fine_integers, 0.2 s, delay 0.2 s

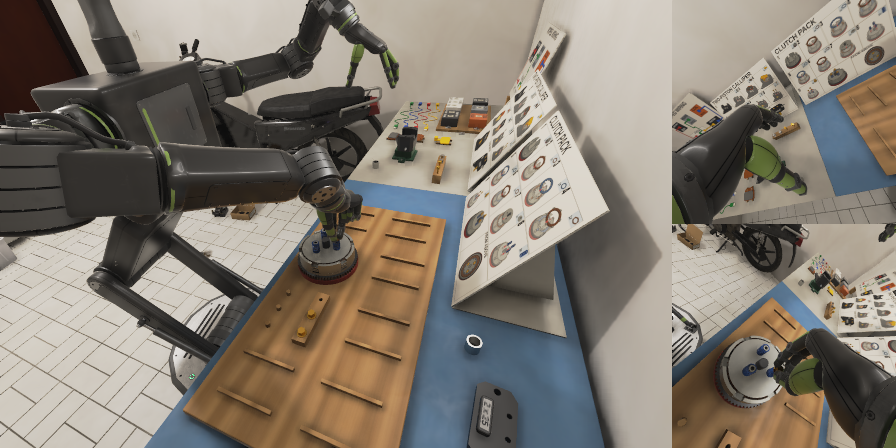R 480 -92 108, 1 0 -100, 4 100 0, 0, tips 17 39 124, 24 57 126, 5 45 121, -10 43 56, -22 42 51. L 496 293 317, 0 0 -100, -100 0 0, 96, tips 15 12 123, 21 -106 124, 4 -106 125, -13 -107 122, -28 -104 102. Base. Camera 625 -565 505, -23 77 -60, 97 24 -7
48027,-9244,10837,658,31274,61,0,1680,3909,12367,2399,5732,12612,522,4499,12069,-1039,4300,5572,-2200,4170,5052,49569,29265,31672,22201,-22189,-17,9600,1509,1199,12309,2108,-10565,12424,399,-10619,12530,-1253,-10690,12154,-2813,-10437,10222,0,0,0

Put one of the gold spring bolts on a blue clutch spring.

47760,-9324,10630,615,31306,37,792,1668,3334,12389,2350,6520,12697,513,5066,12165,-1060,4328,5562,-2157,4170,5042,49507,29210,31717,22213,-22207,-15,9600,1509,1199,12309,2108,-10565,12424,399,-10619,12530,-1253,-10690,12154,-2813,-10437,10222,2,14,6
